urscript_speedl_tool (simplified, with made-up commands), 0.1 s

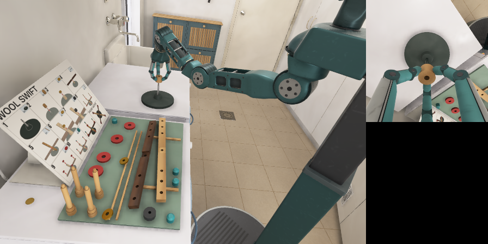R -72 481 1045, 0 100 0, 23 0 -97, 27, tips 0 -22 152, 19 11 151, -18 11 152. Base. Camera 621, 7 58 81, 99 -12 0

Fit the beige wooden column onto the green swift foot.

speedl(in_tool([-0.003, 0.001, 0.036, 0.03, -0.02, 0.00]), a=5)
rq_move(234)
set_thumb([0.000, 0.000, 0.000])
set_index([0.000, 0.000, 0.000])
set_middle([0.000, 0.000, 0.000])
set_base([0.000, 0.000, 0.00])
